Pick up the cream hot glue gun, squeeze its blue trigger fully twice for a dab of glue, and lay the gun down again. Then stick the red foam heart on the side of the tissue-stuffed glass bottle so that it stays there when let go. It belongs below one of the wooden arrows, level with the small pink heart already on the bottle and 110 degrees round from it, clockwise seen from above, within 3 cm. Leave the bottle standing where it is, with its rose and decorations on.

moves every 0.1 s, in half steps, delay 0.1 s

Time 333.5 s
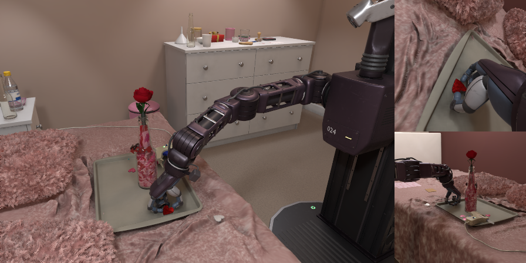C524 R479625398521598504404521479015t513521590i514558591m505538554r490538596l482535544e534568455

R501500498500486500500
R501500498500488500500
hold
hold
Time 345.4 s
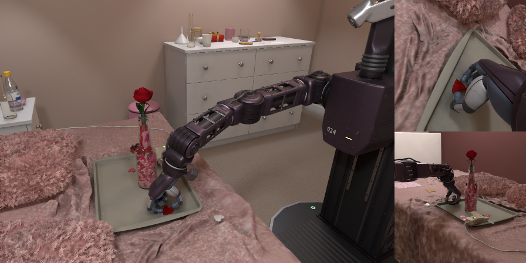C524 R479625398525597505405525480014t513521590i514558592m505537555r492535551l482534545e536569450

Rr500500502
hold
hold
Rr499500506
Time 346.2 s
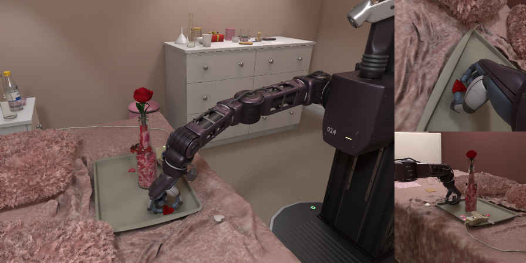C524 R479625398525597505405525480014t513521590i514558591m505537555r491535560l482534545e536569450

hold
Rr500498503
hold
Rr500499503
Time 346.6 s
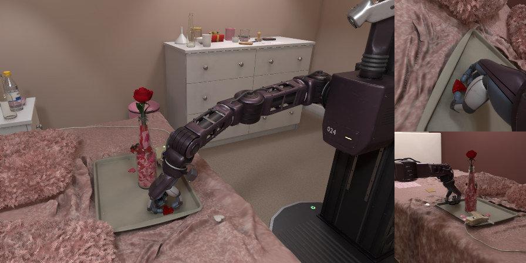C524 R479625398525597505405525480014t514521590i514558591m505537555r491533564l482534545e536569450

Rr500499503
Rr500499503
Rr500499503
Rr501499503
Rr501499503
Rr500499503
Rr500500504
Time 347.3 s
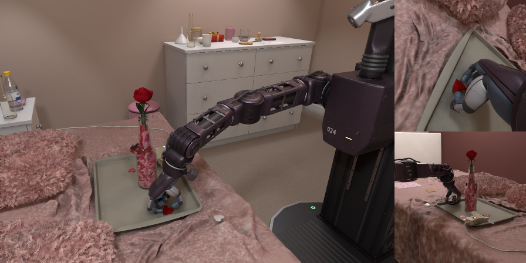C524 R479625398525597505405525480014t514521590i514558591m505537555r492531572l482534545e536569450

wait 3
Rr500499503
hold
Rr500500503
Rr500500504
hold
Rr500500504
hold
hold
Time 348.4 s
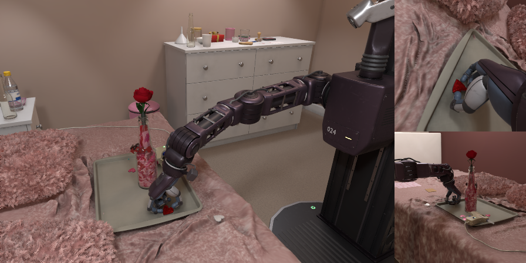C524 R479625398525597505405525480014t514521590i514558591m505537555r492530582l482534545e536569450

hold
Rr500501504
hold
Rr500501504
Rr499502504
Rr499502504
Rr500502504
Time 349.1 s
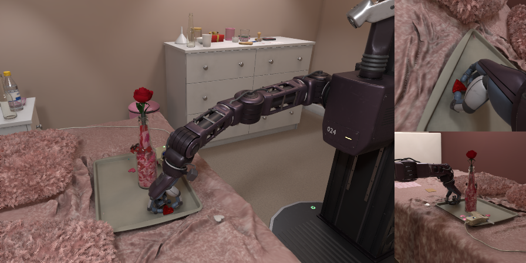C524 R479625398525597505405525480014t514521590i514558591m505537555r491533589l482534545e536569450

hold
hold
Rr500502502
Rr500503503
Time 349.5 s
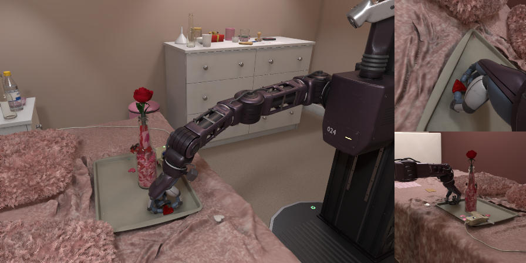C524 R479625398525597505405525480014t514521590i514558591m505537555r491533590l482534545e536569450

hold
hold
Rr499504504
hold
Rr500502502
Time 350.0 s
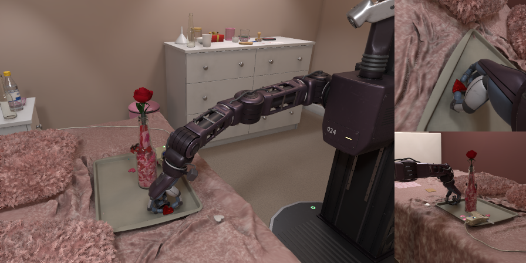C524 R479625398525597505405525480014t514521590i514558591m505537555r490539596l482534545e536569450

hold
hold
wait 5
R503500500493494505500
R506498499485488509500
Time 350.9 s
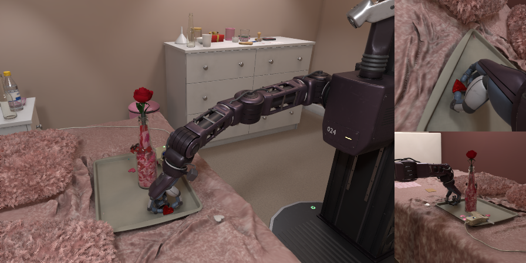C524 R479625398524597504405524478014t514522589i514558592m505537555r491539596l482534545e535569452

R507498501481482511500e465482572
R507498501484480510500r499500500
R507496501488480508500r499500501
R507496501491482508500i500498499
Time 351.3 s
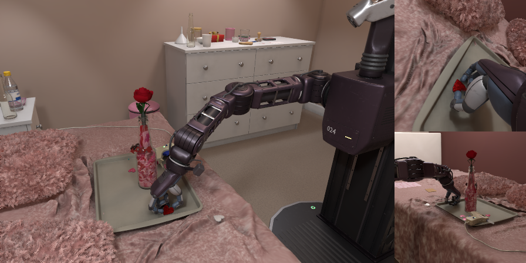C524 R480625398517598496408515464012t514523589i514558592m505537555r490538596l482534545e530566465

R504498501493488505500
Rr500501501
hold
Rr501502500
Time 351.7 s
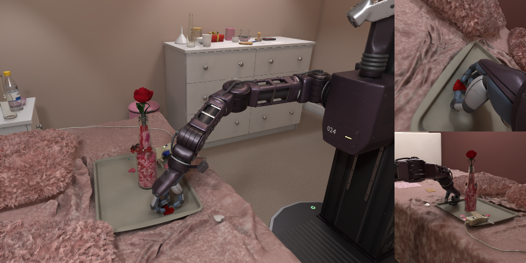C524 R481625398515599494410512459012t514523589i514557591m505537555r490538597l482534545e529566468

hold
R501498498500498503500r501503500
R503498497503494505500
R503498497505492509500r499502501
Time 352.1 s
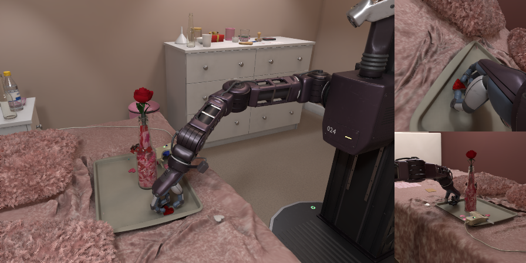C524 R480625398514599495410511458012t514523589i514557591m505537555r491540596l482534545e529566468

R503500497506490512500r499500501
R503500497506490515500r499498501
R501500498506488515500r500497501
R501500498504492511500r500497500
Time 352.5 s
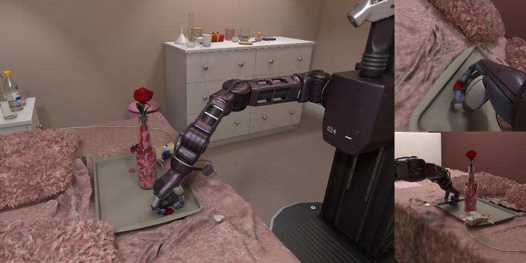C524 R480625398505600500413504452012t514523589i514557591m505537555r490538597l482534545e529565468

hold
Rr500499499
R503498500r500502499
Rr500505500
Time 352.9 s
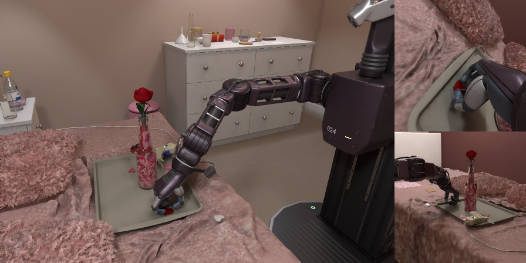C524 R480625398503600501413503450012t514523589i514557591m505537555r490537596l482534545e529565468

R503498500502500501500r500506500
R501498498502500507500r501505500
R501500498503500513500
R501502498503500515500r500499501
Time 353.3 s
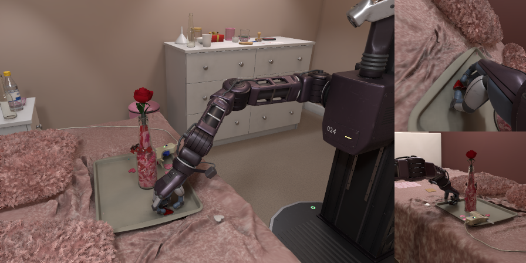C524 R480625398499600502413500451012t514523589i514557591m505537555r491542596l482534545e529565468

R501502498505500517500r500494500
R501502498506500515500
R504502498504500514500r500494500
Rr500495499
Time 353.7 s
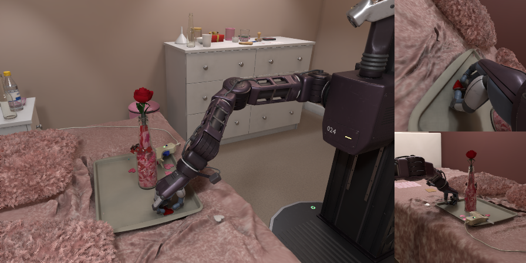C524 R480626398489599505413492451012t514523589i514557591m505537555r491537597l482534545e529564468

R504500498
Rr500499498
Rr500503500
Rr500504501
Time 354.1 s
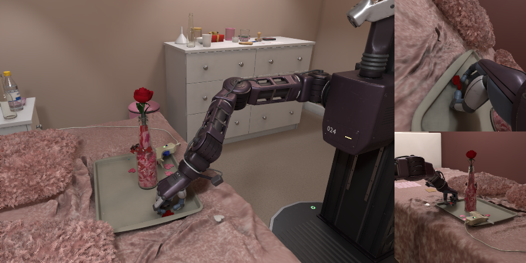C524 R480626397487599505414492450012t514523589i514557591m505537555r491535595l482534545e529564468

hold
hold
R500492500500502500500r500501500
R500486500498504499500
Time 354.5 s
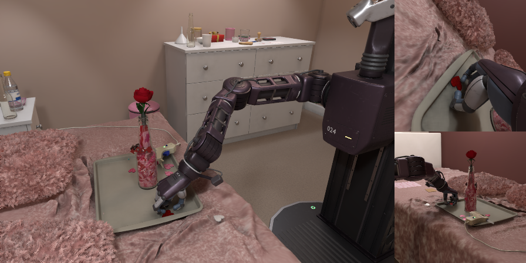C524 R480625398488599505413492451012t514523589i514557591m505537555r491538596l482534545e529564468

R501484498
R503492500498502499500
hold
hold
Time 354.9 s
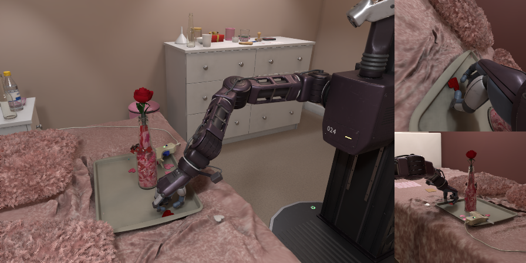C524 R480624397489599504412492452012t514523589i514557591m505537555r491538596l482534545e529563468

hold
R501496493497506495500t499492501i499507500m500500505r501491482l500499504
R498496486493514492500r501495461
R497500482490516490500m500500505r501497465l500499504
R498506483492516491500m500500503
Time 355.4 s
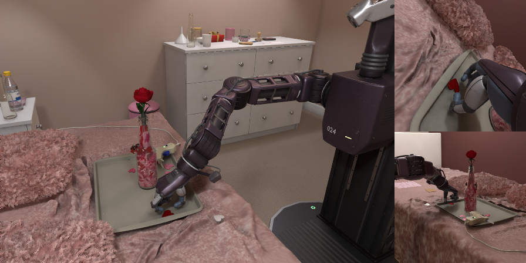C524 R480623396493600502410494458021t513516590i513563591m505537560r492530566l482533548e530565466

R499508489495510493500r500501496
R501508493r500502498
hold
Rr500501499
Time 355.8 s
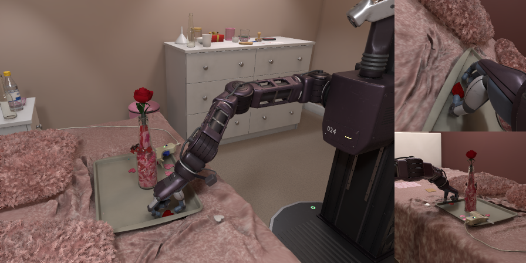C524 R479625394497600499407497463023t513515590i513564591m505536562r492533556l482533550e530566463

hold
hold
R503502500
R503506500
R503508500
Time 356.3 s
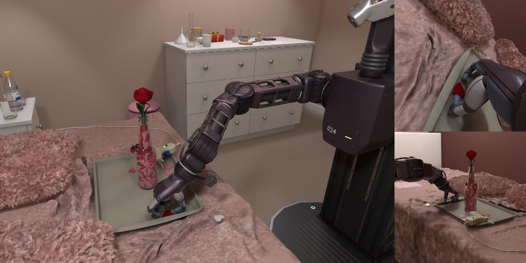C524 R479626394497600499407496463023t513515590i513564591m505536562r492534556l482533550e530567463

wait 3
Rt500499501
hold
hold
R501500498501502498500t501499501
R503500497501504496500
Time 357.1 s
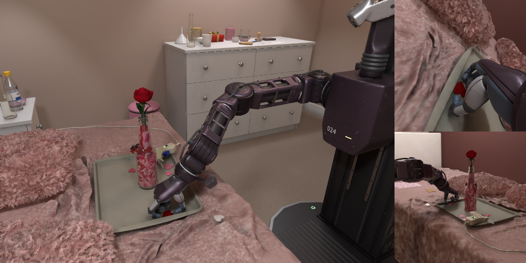C524 R479626394497600499407497464023t513515591i513564591m505536562r492534556l482533550e531567463

R504500498501504496500t501499500
R503502500
hold
Rt500499500
hold
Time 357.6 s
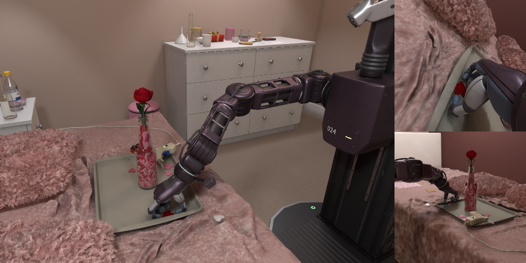C524 R480627394499600499406499465024t514514590i513564591m505536562r492534556l482533550e531567462

hold
Rt500504500i500495500
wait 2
Rt500503500i500500501
hold
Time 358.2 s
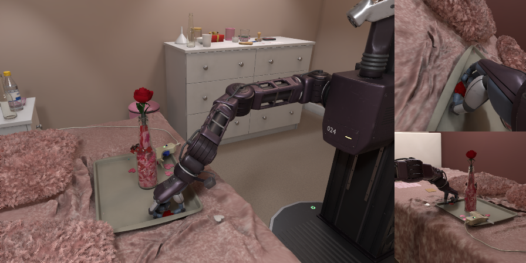C524 R479627394499600499406499465018t514518590i514560591m505536562r492534556l482533550e531567462

Rt500498500i500499500
Rt500499500i500497500m500500499r500500498l500500499
Rm500500497l500500498
Rt500501500i500497500r500500497
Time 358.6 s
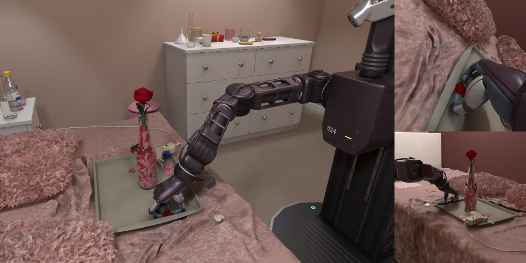C524 R479627394499600499406499465018t514517590i514559591m505537561r492534554l482533549e531567462

Rt500502500i500497500m500500497l500501498
Rr500500498
hold
Rm500500499r499501499
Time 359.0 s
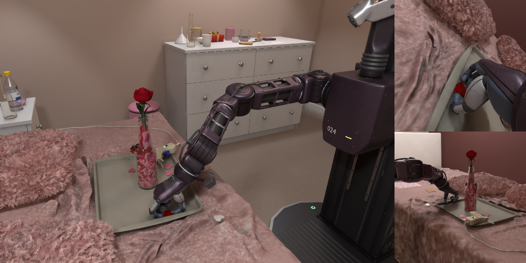C524 R480626394499600499406499465017t514518591i514559591m505537558r492534552l482534547e531567462

hold
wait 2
Rt500503499i501495499r500500499l501500499
Rm500500499
hold
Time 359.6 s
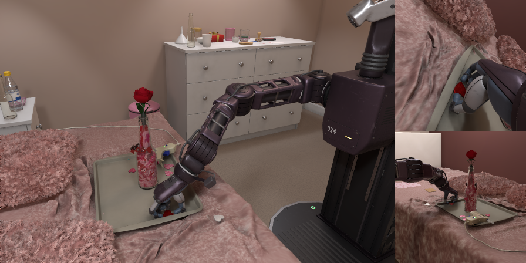C524 R480626394499600499406499465017t514518591i514559592m505537557r491534551l482534546e531567462

hold
Rr500501499
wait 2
R501500498503500497500
R501500498503500493500
R500500497504500488500
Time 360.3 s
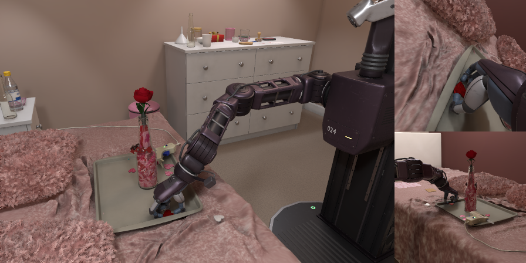C524 R480626394500600500406500465017t514518591i514559592m505537557r492535550l482534546e531568461

R500500497504500488500
hold
hold
hold
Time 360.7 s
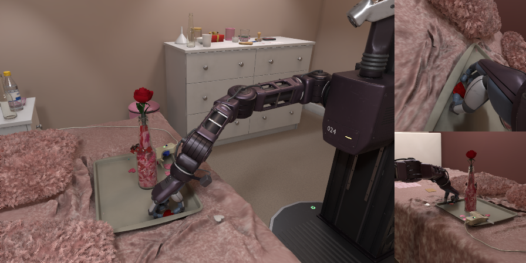C524 R479626394507600502406507466018t514518592i514558591m505537557r492535550l482534546e532568459

R503500500503500497500
R503500500505502491500t500504498l500500499
R501500498506502487500m500501499r500500499
R501500498504502485500l500501499
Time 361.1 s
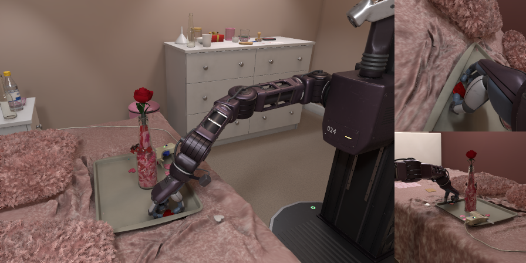C524 R480626394510599504406511466017t514518591i514558591m505537556r492535550l482534545e534569456

R500500497504502488500m500500498
R501500498504502488500r500501499
Rm500500499l500500499
hold
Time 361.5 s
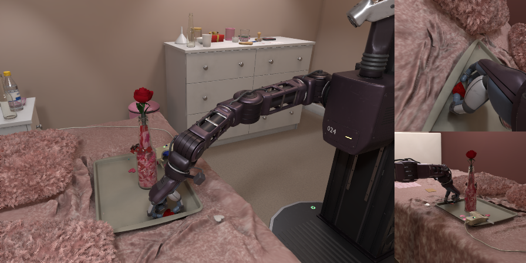C524 R480626394519598506407520468017t514518591i514558592m505537555r492535549l482535544e537570449

R503502500501500498500
hold
Ri500496499
R503504500t501503499
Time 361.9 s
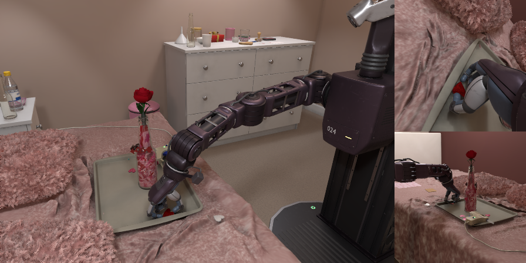C524 R480625394520598507408521468017t514519591i514558592m505537554r492536549l482534544e538570448

hold
R501504498501500498500
R503502500503502497500t501502499m500500501l501500501
R504504501502502494500i501497499r500499501
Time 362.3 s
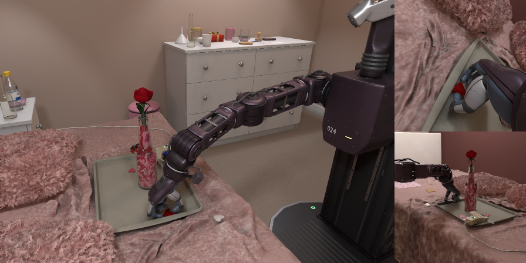C524 R480625394521598507408522468017t514519591i514558592m505537554r492536549l482534544e539571446

hold
hold
R504504501501500498500t500501499m500500501
hold
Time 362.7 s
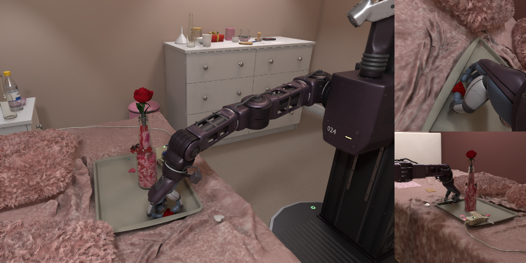C524 R480625394523597507408524469016t514520590i514559591m505537555r492535549l482534545e541571443

hold
hold
Rt500502500i500498500l500500501
Ri500498500
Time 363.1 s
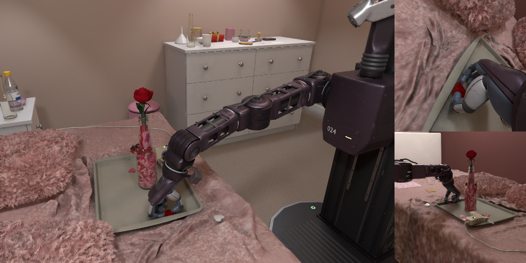C524 R480626394523597507408524469014t514520589i515555590m505537556r492535549l482534545e542571443

hold
Rt500502500i500498500
hold
R503498500500500500500i500498500
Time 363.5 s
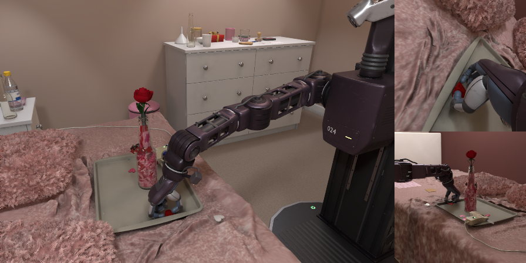C524 R480626394523597507408524469010t514523590i515554590m505537556r492535550l482534545e542571443

Rt500501500i500497500
hold
Rt500501500i500497500
Rt500502500
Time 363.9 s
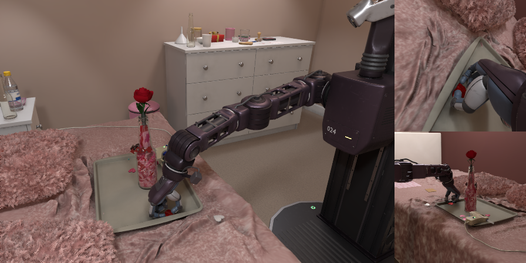C524 R480626394523597507408524469008t514524590i515552591m505537556r492535550l482534545e541571443

Ri500498500
Rt500501501i499502501m500500505r500499503l500499502
hold
Rm500500505
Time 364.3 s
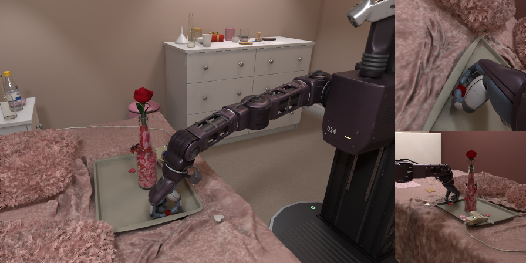C524 R480626394523597507408524469007t514525590i515553591m505537560r492534552l482533547e541571443

R500500500i500502501r500500502l500500501
Rl500500501
Rr500500502l500500501
Rr500500502l500500501
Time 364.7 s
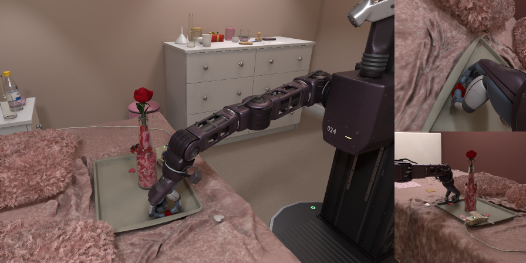C524 R480626394523597507408524469007t514525591i515553592m505537562r492534555l482533549e542571443

Rl500500501
hold
Ri499501501l501499501
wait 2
R502500501500500503500e481498523
R503500503e473494543
R505500504499500504500i499502501e469492545
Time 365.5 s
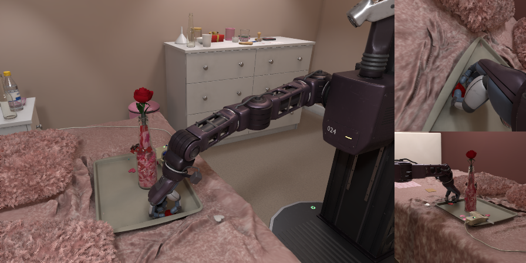C524 R480626394522597507408523469007t514525591i515553592m505537562r492534555l482532550e539570446

R505502504499500504500
hold
R504502501
hold
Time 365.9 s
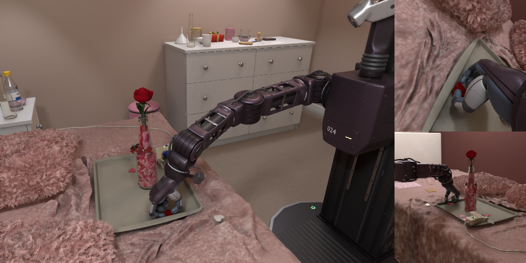C524 R480626394520598507407521469008t514525591i514555592m505537562r492534555l482532550e536569451

hold
Ri500499500
hold
R503500503500500500500
R503500503500500503500
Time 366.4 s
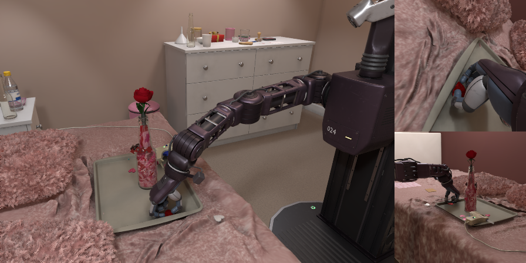C524 R480626394520598506407521469008t514525591i514555592m505537562r492534555l482532550e536569451

Ri500498500
hold
R501498498499500502500
hold
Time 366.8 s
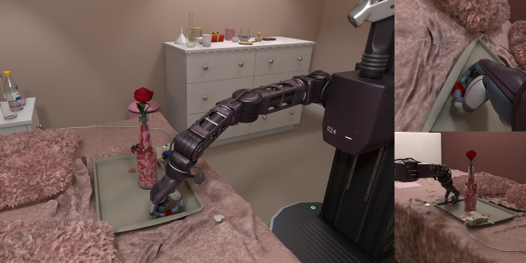C524 R480626394518598506407519469008t514525591i515554592m505537562r492534555l482532550e535569453

hold
hold
R503494500499502504500
R503490500498502509500
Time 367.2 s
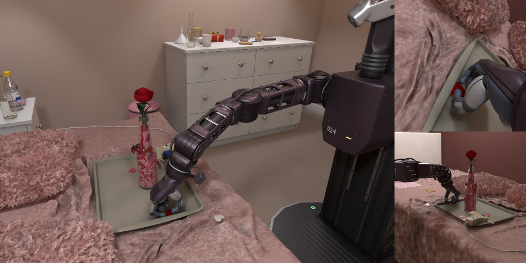C524 R480625394517598506407518469008t514525591i515554592m505537562r492534555l482532550e535569453

R503490500
hold
R503498500500502500500
hold
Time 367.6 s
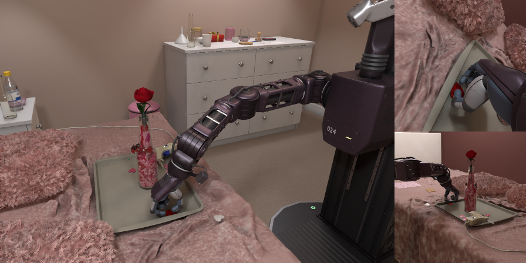C524 R480624394514599505406515470008t514525591i515553592m505537562r492534555l482532550e534568455

hold
hold
R504500501498502509500t499491501i499509500
R507502503496506517500
R511504506494508523500
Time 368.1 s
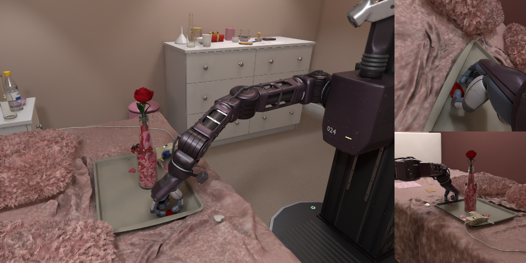C524 R481625394511599504405512471014t514521591i514558592m505537562r492534555l482532550e532567458

R512506504492508522500t500497499
R509506502494504513500
R504506501498502506500
R502506501
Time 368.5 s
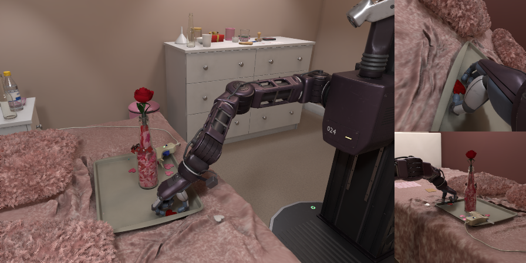C524 R482626395499600500403499475021t514517591i514562592m505537562r492534555l482532550e531566463

R502506501
hold
hold
hold
R503502500500500503500t500505500i500495500
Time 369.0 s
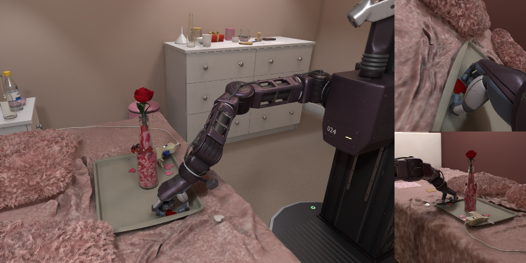C524 R482626395499600500403498475021t514516590i514562591m505537562r492534555l482532550e531566463

hold
Ri501495500
R501502498499500502500i500501500
Rt500499500i500498500
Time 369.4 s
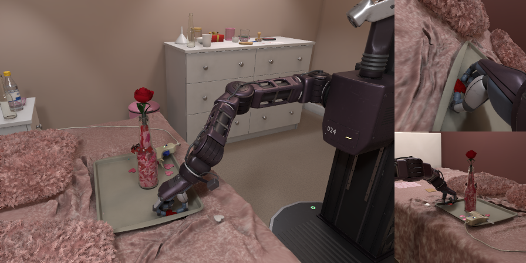C524 R482626395497600500403497475016t514520590i514559592m505537562r492534555l482532550e531566463

Rt500501499i500496499m500500498r500500498l500501499
Rt501502499m500500497l500500498
Rt501503499i501495498r500500497
Ri501495499m500500497l501500498
